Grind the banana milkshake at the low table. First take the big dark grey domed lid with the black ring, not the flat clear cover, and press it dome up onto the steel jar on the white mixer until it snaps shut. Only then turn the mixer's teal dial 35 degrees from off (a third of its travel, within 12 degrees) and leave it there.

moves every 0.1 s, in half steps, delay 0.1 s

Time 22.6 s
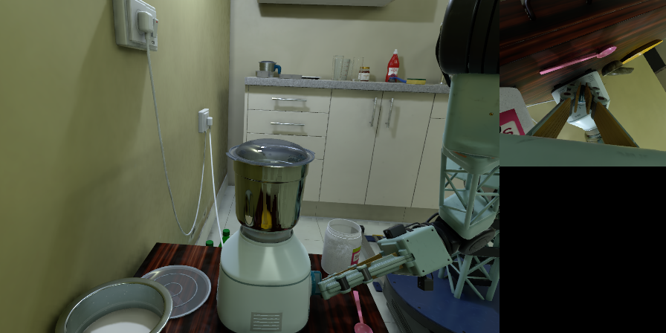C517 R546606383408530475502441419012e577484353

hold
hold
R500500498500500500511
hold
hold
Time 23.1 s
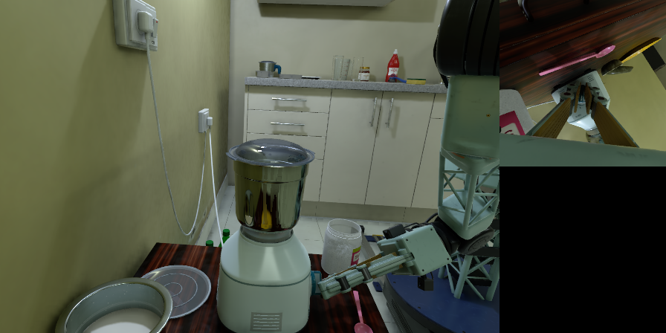C517 R546606382408530475502441419015e577484352

hold
R500500500500500500503
R506498503
R517494507500500500504
R531490509
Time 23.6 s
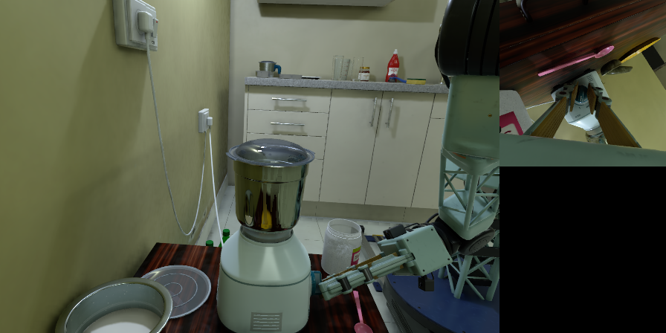C517 R546605383408530475502441419029e578484352

R545486511500500500516
R552482514
R556480515502502502521
R552482514
R549486512
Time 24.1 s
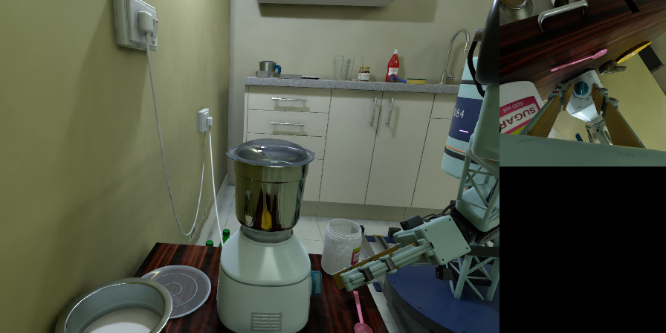C517 R560601386408531475502441419059e591487343

R533490509
hold
R500500502500502502500
hold
hold
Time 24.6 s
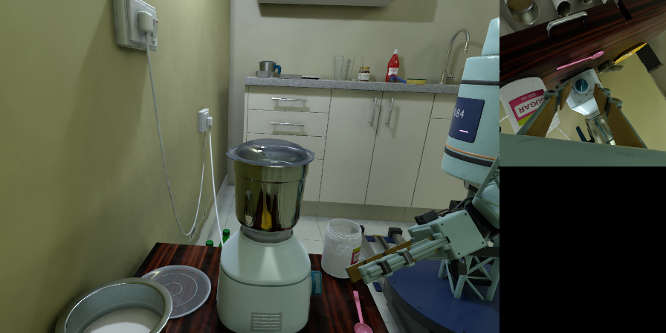C517 R565599388408531476502441419060e597489339

hold
hold
hold
hold
hold
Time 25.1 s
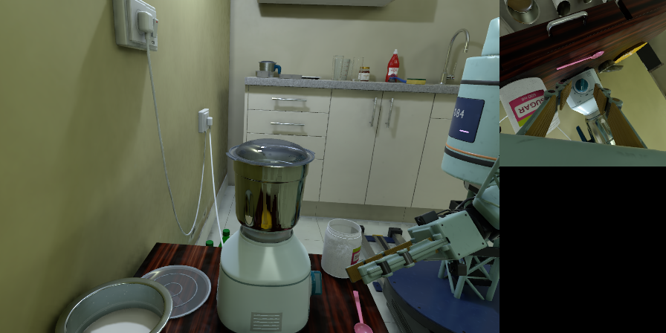C517 R565599388408530476502441419060e597489339

hold
hold
hold
hold
hold
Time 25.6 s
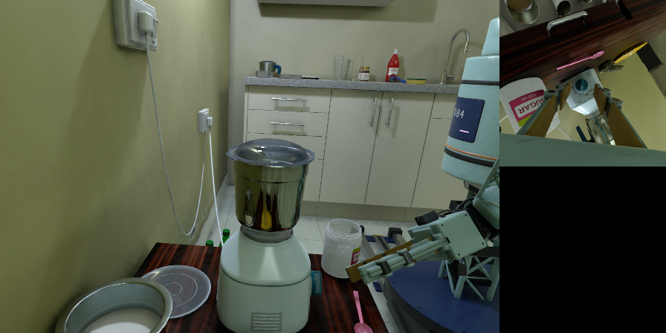C517 R565599388408530476502441419060e597489339

hold
hold
hold
hold
hold
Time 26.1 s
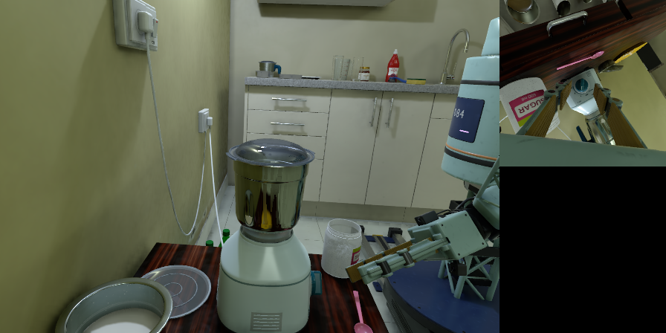C517 R565599388408530476502441419060e597489339

done
